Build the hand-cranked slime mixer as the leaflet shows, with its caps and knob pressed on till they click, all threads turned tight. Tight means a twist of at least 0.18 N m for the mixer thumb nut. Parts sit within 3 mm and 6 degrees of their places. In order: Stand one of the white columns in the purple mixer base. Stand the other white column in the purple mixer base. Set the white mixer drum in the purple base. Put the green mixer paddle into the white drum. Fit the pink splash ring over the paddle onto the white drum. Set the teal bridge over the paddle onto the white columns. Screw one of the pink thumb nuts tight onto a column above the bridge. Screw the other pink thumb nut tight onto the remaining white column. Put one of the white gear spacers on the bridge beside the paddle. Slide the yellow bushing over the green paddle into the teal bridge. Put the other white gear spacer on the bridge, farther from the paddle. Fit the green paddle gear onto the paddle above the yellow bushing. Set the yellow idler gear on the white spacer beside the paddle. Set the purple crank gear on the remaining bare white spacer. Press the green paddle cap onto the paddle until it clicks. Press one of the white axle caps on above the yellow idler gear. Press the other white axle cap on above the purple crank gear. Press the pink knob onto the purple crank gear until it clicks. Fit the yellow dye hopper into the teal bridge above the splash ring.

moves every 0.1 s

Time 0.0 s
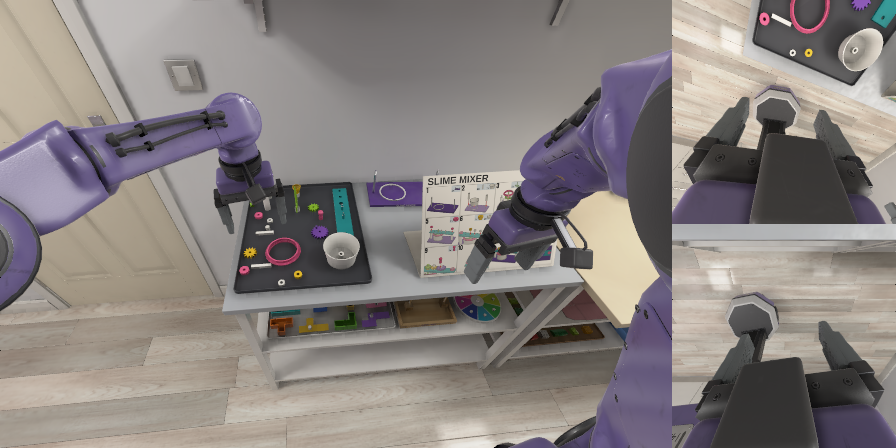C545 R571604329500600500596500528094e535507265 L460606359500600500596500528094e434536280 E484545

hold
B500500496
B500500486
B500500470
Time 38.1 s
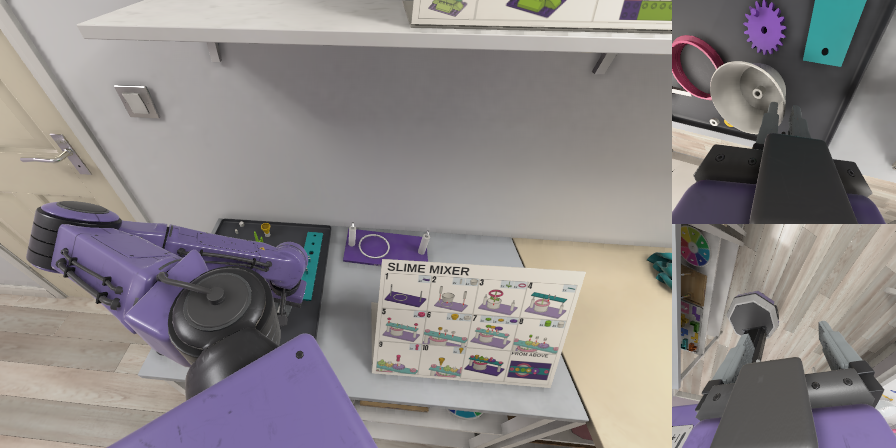C546 R614604192500600500554500416094e544506209 L464678343481598503597519485019e408578320 E558546

L496517501
hold
hold
L500500499500500500481
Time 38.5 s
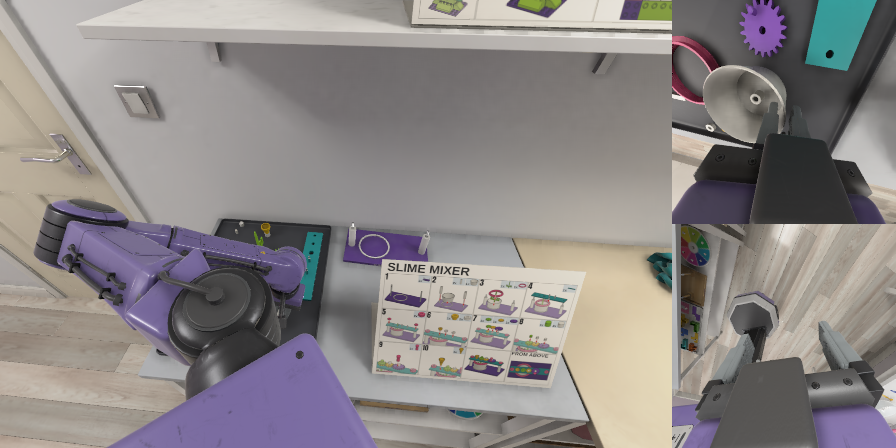C546 R614604192500600500554500416094e544506209 L464682343482598503597519485014e409578321 E558546

hold
hold
hold
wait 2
L501491501500501500500
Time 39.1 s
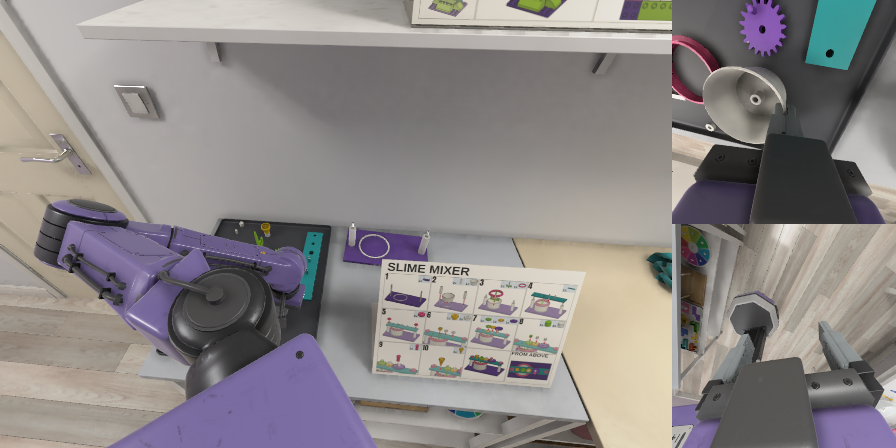C546 R614604192500600500554500416094e544506209 L464682343482598503597519485005e409578321 E558546

L504481503500503500500
L513473510500508499500e498498496
L522471517499515499500e504501506
L531473524499520498500e508504514
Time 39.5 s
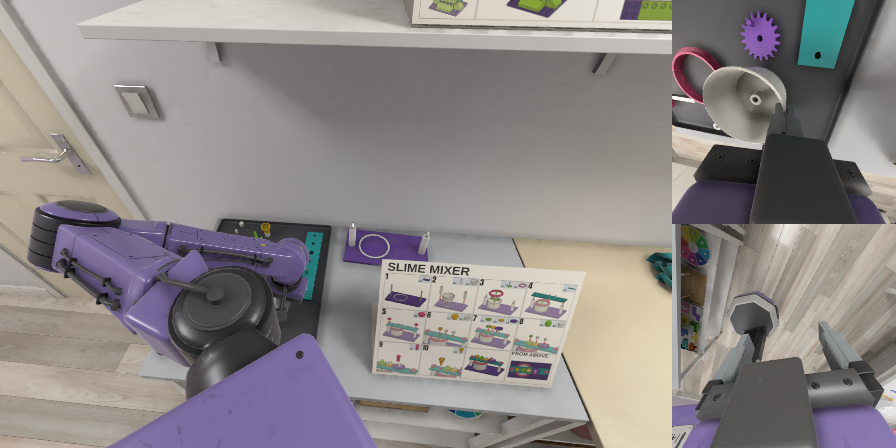C546 R614603192500600500554500416094e544506209 L467674346483598504596518478005e408577320 E558546

L535475527499524498500
L537477529499525498500
L537478529499525499500
L538477528499525499500
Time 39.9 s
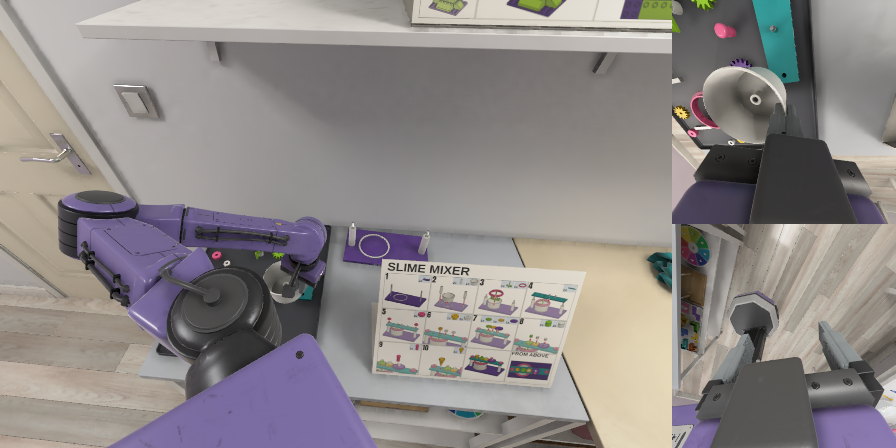C546 R614603192500600500554500416094e544506208 L479666355486599506586515452005e413578327 E558546

L537477528500525499500
L537477528500525499500
L537478528500525499500
L537478528500525499500
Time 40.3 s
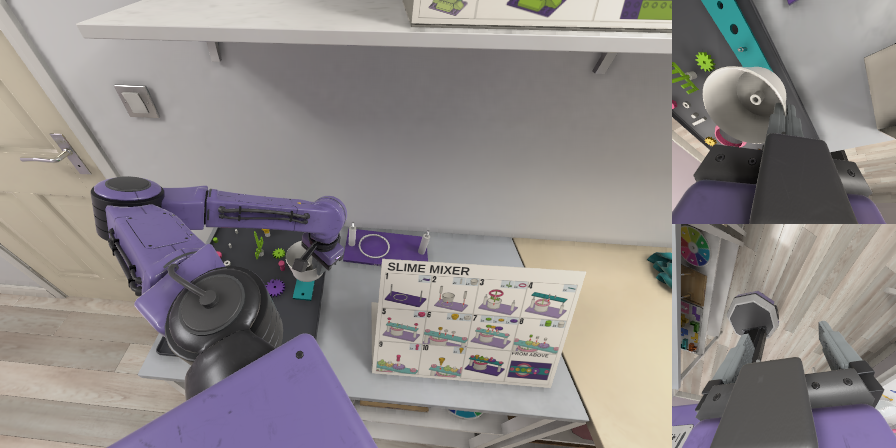C546 R614603192500600500554500416094e544506209 L491659365490599509569514429005e420579336 E558546

L537478528501525499500
L537477528501524499500
L537477528501524499500
L537478528501525499500
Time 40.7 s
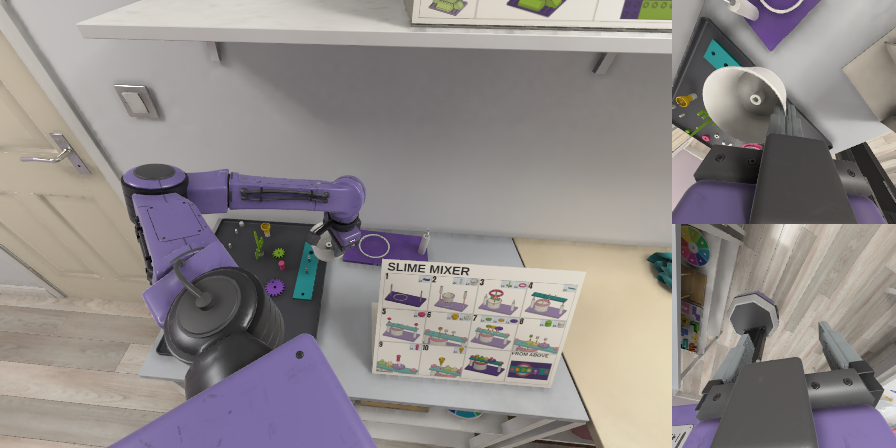C546 R614603192500600500554500416094e544506209 L503652374494599512547513413005e428578344 E558546

L537481528502525500500
L537486528502525500500
L538492528503525500500
L538497528503525500500
